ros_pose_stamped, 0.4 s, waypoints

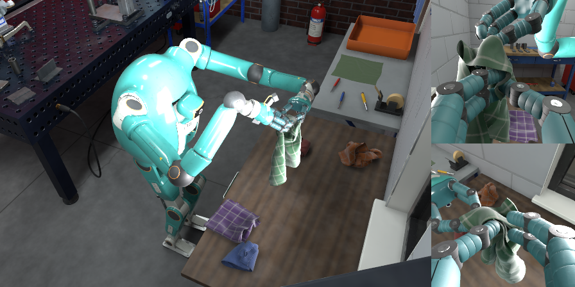R 576 -60 1196, 64 52 -57, 64 -77 1, 8, tips 0 -13 145, 12 12 146, -12 12 146. L 567 4 1151, -11 -99 2, -99 11 -1, 0, tips 0 4 142, 12 -5 145, -12 -4 144. Base. Camera 805 -1054 2078, -33 63 -70, 90 42 -4
right_pose: {position: {x: 0.5760, y: -0.0598, z: 1.1965}, orientation: {x: -0.834, y: -0.300, z: -0.437, w: 0.154}}
right_gripper: {position: 0.0077}
right_thumb: {thumb_x: 0.0000, thumb_y: -0.0126, thumb_z: 0.1450}
right_index: {index_x: 0.0115, index_y: 0.0122, index_z: 0.1462}
right_middle: {middle_x: -0.0115, middle_y: 0.0123, middle_z: 0.1460}
left_pose: {position: {x: 0.5666, y: 0.0038, z: 1.1509}, orientation: {x: 0.466, y: -0.523, z: 0.479, w: 0.529}}
left_gripper: {position: 0.0000}
left_thumb: {thumb_x: 0.0000, thumb_y: 0.0036, thumb_z: 0.1422}
left_index: {index_x: 0.0115, index_y: -0.0055, index_z: 0.1447}
left_middle: {middle_x: -0.0115, middle_y: -0.0037, middle_z: 0.1440}
base: {forward: 0.0000, left: 0.0000, turn_left: 0.000}

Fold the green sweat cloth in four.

right_pose: {position: {x: 0.5752, y: -0.0609, z: 1.1970}, orientation: {x: -0.834, y: -0.300, z: -0.437, w: 0.154}}
right_gripper: {position: 0.0245}
right_thumb: {thumb_x: 0.0000, thumb_y: -0.0218, thumb_z: 0.1456}
right_index: {index_x: 0.0115, index_y: 0.0200, index_z: 0.1467}
right_middle: {middle_x: -0.0115, middle_y: 0.0201, middle_z: 0.1465}
left_pose: {position: {x: 0.5659, y: 0.0057, z: 1.1540}, orientation: {x: 0.471, y: -0.528, z: 0.474, w: 0.524}}
left_thumb: {thumb_x: 0.0000, thumb_y: -0.0118, thumb_z: 0.1334}
left_index: {index_x: 0.0115, index_y: 0.0093, index_z: 0.1376}
left_middle: {middle_x: -0.0115, middle_y: 0.0079, middle_z: 0.1382}
base: {forward: 0.0001, left: 0.0000, turn_left: 0.000}
